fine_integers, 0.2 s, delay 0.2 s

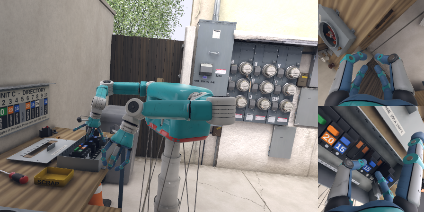R 486 -153 102, 20 -14 -97, -51 -86 2, 31, tips 0 -22 123, 96 0 109, 0 22 123, -92 0 112. L 502 390 184, 42 9 -90, -45 -85 -29, 27, tips 0 21 123, 21 0 123, 0 -20 123, -21 0 123. Base. Camera 693 1050 521, -47 -87 -17, -88 46 9
48558,-15341,10235,29306,-8005,3469,3137,0,-2246,12333,9594,0,10884,0,2230,12338,-9203,0,11217,50154,39046,18409,-27775,7615,-5679,2738,0,2065,12336,2080,0,12321,0,-2014,12284,-2081,0,12321,0,0,0

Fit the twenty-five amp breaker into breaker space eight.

48505,-15368,10735,29304,-8001,3459,4268,0,-3047,12335,9645,0,10836,0,3030,12338,-9616,0,10844,50148,39057,18408,-27773,7613,-5683,2825,0,2128,12261,2065,0,12280,0,-2047,12296,-2066,0,12279,18,-1,0
